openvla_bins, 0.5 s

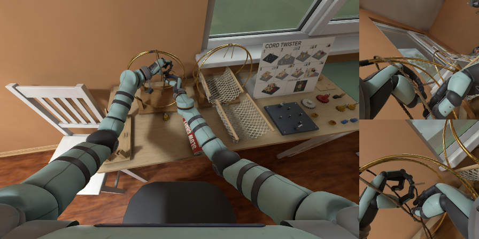R -70 -217 651, -85 -45 28, 53 -73 43, 5, tips 13 31 105, 18 48 105, 3 49 105. L -42 -253 625, 67 -11 74, -45 72 52, 0, tips 15 -32 91, 16 -43 92, 5 -38 53. Base. Head 0 50. Camera 1357, 0 -54 -84

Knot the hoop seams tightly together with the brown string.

122 124 130 129 118 112 15 128 128 128 128 128 128 128 128 128 128 128 128 128 128 128 2 128 128 128 128 128 128 128 128 128 128 128 128 128 128
